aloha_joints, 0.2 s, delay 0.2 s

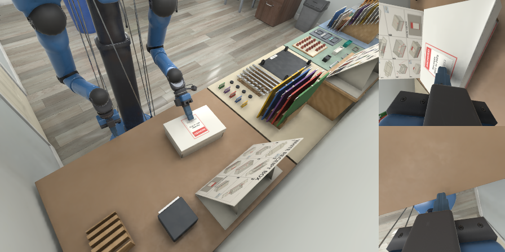R joints -22 -27 138 -3 -99 15, 290 -145 54, 20 2 -98, 10 -99 0, 0. L joints -2 -35 139 -8 -56 -79, 384 229 106, 74 9 -67, -66 -8 -75, 0. Torso joints 651. Base. Camera 927 -107 914, -50 31 -81, 44 90 7
[-0.042, -0.617, 2.418, -0.142, -0.969, -1.386, 0.00, -0.384, -0.477, 2.406, -0.059, -1.731, 0.264, 0.00, 0.651, 0.000, 0.000, 0.000]

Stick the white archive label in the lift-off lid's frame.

[-0.019, -0.545, 2.377, -0.119, -0.998, -1.415, 0.00, -0.386, -0.477, 2.407, -0.060, -1.731, 0.265, 0.00, 0.652, 0.000, 0.000, 0.000]
